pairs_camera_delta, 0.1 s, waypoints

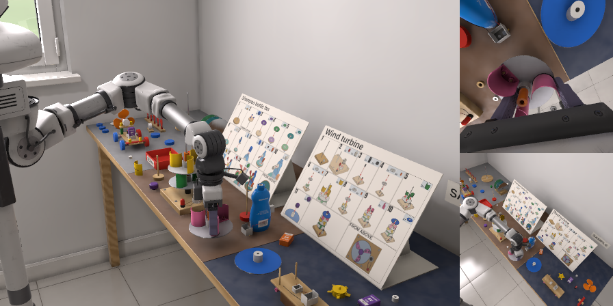R -49 187 1293, 1 94 34, 15 34 -93, 68. Base. Camera 698, 0 -94 -35

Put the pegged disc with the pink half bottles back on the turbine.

position x=+0 y=-19 z=-3 rotation rx=+0.0 ry=+0.4 rz=+0.2 grip=-3 | base forward=+0 left=+0 turn_left=+0.0
